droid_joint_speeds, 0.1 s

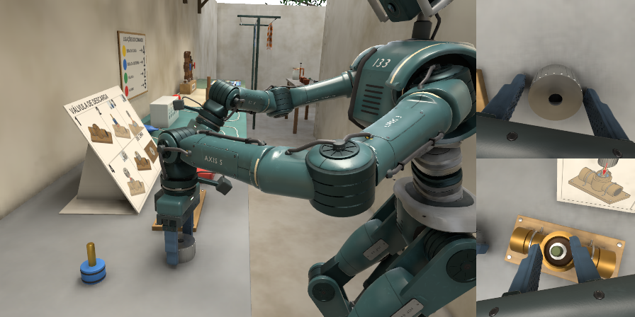R joints 72 1 -72 75 -131 75 36, 565 110 912, 44 29 -85, 55 -84 0, 36. L joints 65 49 -71 84 74 -88 29, 513 306 820, 0 0 -100, 7 100 0, 74. Torso joints 355. Base. Camera 332 897 1203, 11 -95 -31, -99 -13 3

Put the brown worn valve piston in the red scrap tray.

[-0.01, 0.01, -0.01, 0.00, -0.01, -0.02, 0.00, 0.68, 0.00, 0.00, 0.00, 0.00, 0.00, 0.00, 0.00, 0.32, 0.000, 0.000, 0.000, 0.00]
